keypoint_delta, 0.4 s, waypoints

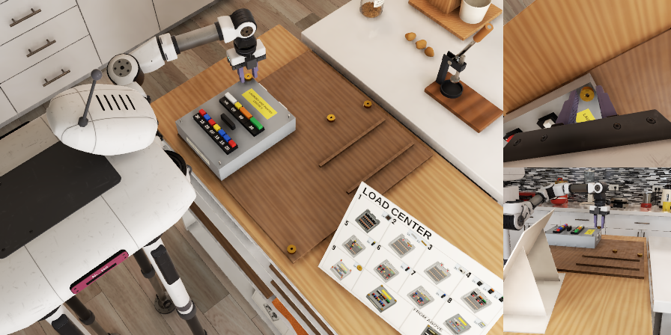R -96 1382 1233, 0 100 0, 92 0 40, 34. Base. Camera 1476, -5 84 54, 100 6 0

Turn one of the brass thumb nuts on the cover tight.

R500500500534500508465499493 B500500500
